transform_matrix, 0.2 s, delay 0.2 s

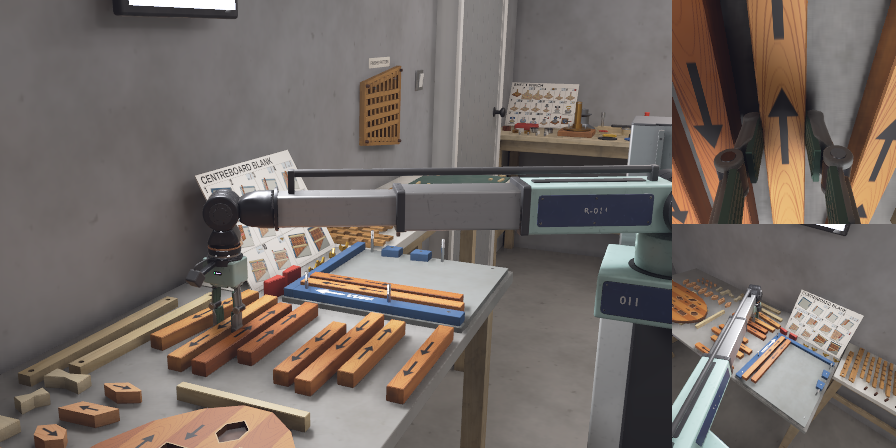R 440 -782 889, 0 0 -100, -1 -100 0, 29. Base. Camera 1554 -31 1440, -88 -41 -26, -42 91 0
matrix: 1.000 -0.011 -0.003 0.440 -0.011 -1.000 0.000 -0.782 -0.003 0.000 -1.000 0.889; gripper: 0.029
base: 0.000 0.000 0.000

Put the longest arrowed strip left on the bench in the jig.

matrix: 0.995 -0.101 -0.003 0.418 -0.101 -0.995 0.001 -0.770 -0.003 -0.001 -1.000 0.957; gripper: 0.019
